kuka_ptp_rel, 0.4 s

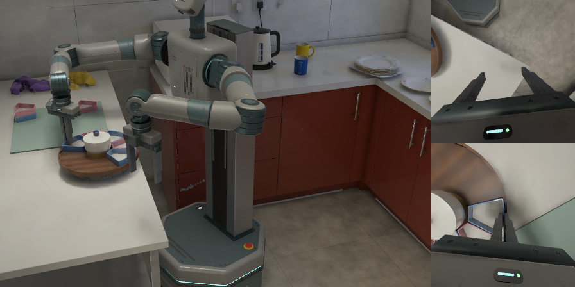R joints 83 39 -84 107 -95 93 41, 584 -185 82, 0 0 -100, 45 -90 0, 4. L joints 99 62 -91 111 -83 95 -116, 544 373 180, 0 0 -100, -26 97 0, 104. Torso joints 675. Base. Camera 1265 1701 1104, -53 -70 -48, -79 61 0

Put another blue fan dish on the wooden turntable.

R: PTP_REL {A1 -0.03, A2 -0.10, A3 -0.09, A4 -0.16, A5 -0.12, A6 0.04, A7 -0.07}
R: GRIP(17.0)
